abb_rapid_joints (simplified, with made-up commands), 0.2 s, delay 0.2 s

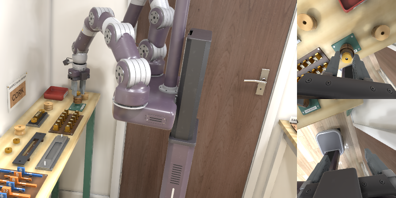R joints 35 -13 30 139 1 23 -36, 217 -298 1008, 1 0 -100, 0 -100 0, 94. L joints -46 49 18 71 0 42 -166, 399 -167 905, 1 -1 -100, -54 -84 0, 35. Torso joints 746. Base. Camera -162 1267 1529, 13 -92 -38, -97 -19 12
T_ROB_R: MoveAbsJ [35.0,-12.7,29.8,138.9,0.6,23.3,-35.5], v10, fine, tool0;
T_ROB_R: g_MoveTo 94.0;
T_ROB_L: MoveAbsJ [-46.3,48.9,17.6,71.0,0.0,42.0,-166.4], v10, fine, tool0;
T_ROB_L: g_MoveTo 35.1;
Set_torso [745.6];
Set_base [0.0,0.0,0.0];

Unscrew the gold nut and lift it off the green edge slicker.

T_ROB_R: MoveAbsJ [34.9,-12.7,29.8,138.9,0.5,23.3,-35.4], v10, fine, tool0;
T_ROB_L: MoveAbsJ [-46.2,48.5,17.8,71.3,0.2,41.4,-166.8], v10, fine, tool0;
T_ROB_L: g_MoveTo 0.1;
Set_base [0.2,-0.2,0.0];
